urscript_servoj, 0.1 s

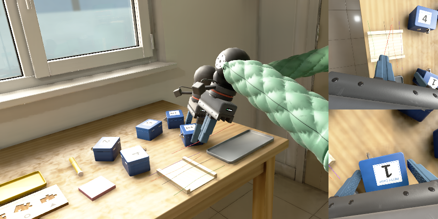R joints 71 14 -70 98 -123 95 52, 782 159 34, 30 13 -94, 40 -92 0, 110. L joints 71 66 -61 124 -114 98 87, 699 378 122, 37 15 -92, 56 -82 9, 0. Torso joints 496. Camera 590 1050 448, 29 -90 -33, -96 -27 -9
servoj([1.2446, 0.2393, -1.2301, 1.7089, -2.1468, 1.6566, 0.9070]) # right
rq_move(0) # right
servoj([1.2363, 1.1553, -1.0614, 2.1682, -1.9857, 1.7062, 1.5167]) # left
rq_move(255) # left
set_torso([0.496])

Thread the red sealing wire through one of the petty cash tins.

servoj([1.2451, 0.2384, -1.2299, 1.7081, -2.1477, 1.6605, 0.9150]) # right
rq_move(93) # right
